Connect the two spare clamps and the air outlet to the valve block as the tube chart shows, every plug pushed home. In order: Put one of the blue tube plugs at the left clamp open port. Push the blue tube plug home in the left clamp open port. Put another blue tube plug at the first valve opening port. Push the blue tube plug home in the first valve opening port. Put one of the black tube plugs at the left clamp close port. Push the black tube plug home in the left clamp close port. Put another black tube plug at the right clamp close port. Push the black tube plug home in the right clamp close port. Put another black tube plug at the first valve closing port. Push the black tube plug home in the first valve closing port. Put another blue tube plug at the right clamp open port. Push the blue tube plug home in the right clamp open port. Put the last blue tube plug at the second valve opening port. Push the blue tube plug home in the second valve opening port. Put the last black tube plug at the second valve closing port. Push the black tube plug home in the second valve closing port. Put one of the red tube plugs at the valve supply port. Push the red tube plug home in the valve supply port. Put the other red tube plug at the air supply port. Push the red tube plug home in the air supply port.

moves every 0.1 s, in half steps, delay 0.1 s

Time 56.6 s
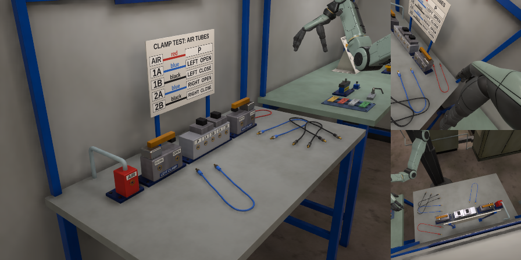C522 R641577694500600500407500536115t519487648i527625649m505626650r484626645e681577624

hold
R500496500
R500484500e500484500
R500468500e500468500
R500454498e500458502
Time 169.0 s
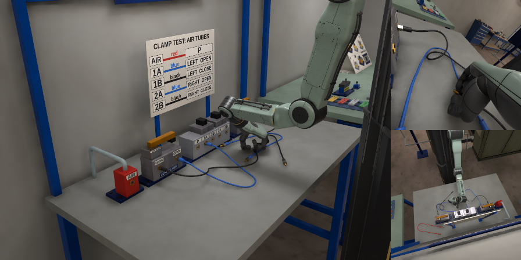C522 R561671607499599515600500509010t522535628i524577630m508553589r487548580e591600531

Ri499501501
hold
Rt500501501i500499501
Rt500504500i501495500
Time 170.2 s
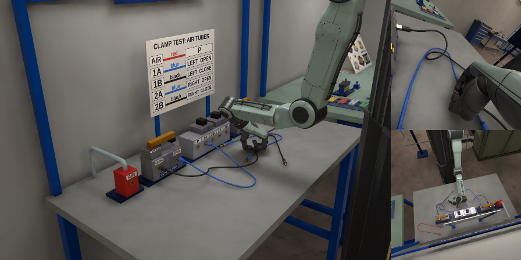C522 R561671606499599515600500509000t522541629i525568631m508553589r487548580e591600531

Rt500500499i500499499
Rt500503498i501495497m500500499r500500499
Rt501507497i502492496m500499496r500500496
Rt501509496i502490495
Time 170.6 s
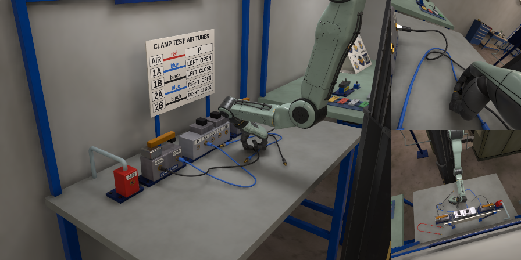C522 R561671606499599515600500509000t522543628i525566630m508553589r487548579e591600531

R498504502i501492496m500500496r500500496
R498504511m500500496r500500497
R498502523m500500496r500500497
R497502533m500500496r500500497
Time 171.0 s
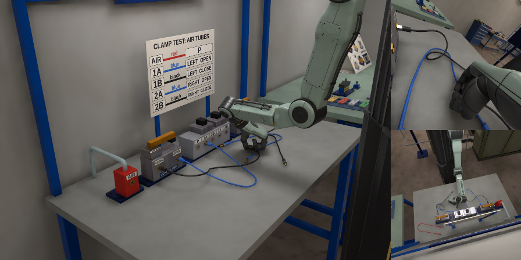C522 R561671607499599515600500509000t523545628i525565630m508552584r487548574e591600531

R496502537m500500496r500501497
R497502533
R498500527m500500497r500501497
R500500514
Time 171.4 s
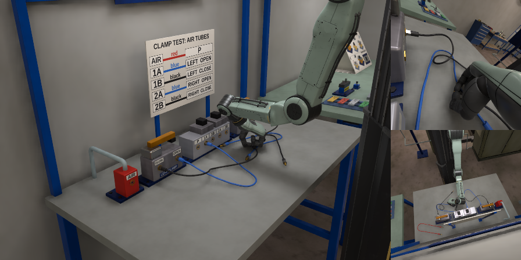C522 R561671614499599515600500509000t523545628i525565630m508552579r487549571e588598536

Rm500501498r500501498
Rt500507497i501493497r500502499
Rt501508497i502492496m500502499
R500502502m500501499r499501499
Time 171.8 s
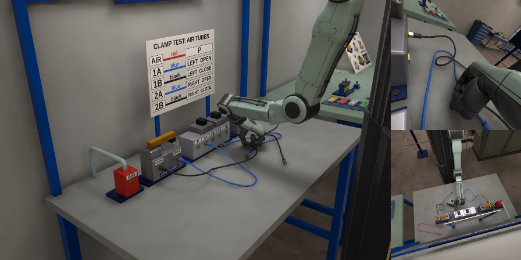C522 R561671616499599515600500509000t523545628i525565630m508553577r487551568e587598537

Rt501504497i501497497m500500502r500499502
Rt500496499i499506499m500500507r500497507
Rt499491501i498512500m500499512r500499509
Rt499489503i497513501m500498509r500500508
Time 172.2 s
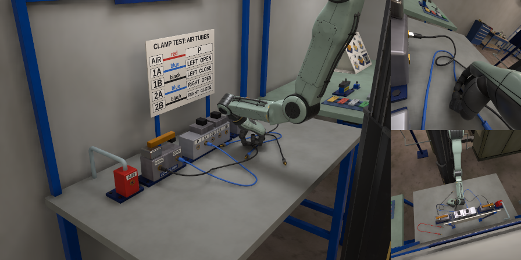C522 R561671616499599515600500509000t523545628i526565630m508554577r486551569e587598537

Rt500493501i498511501m500500506r500499506
Ri498507501m500500503r500499503
Rt500499499i499505500
Ri499502500
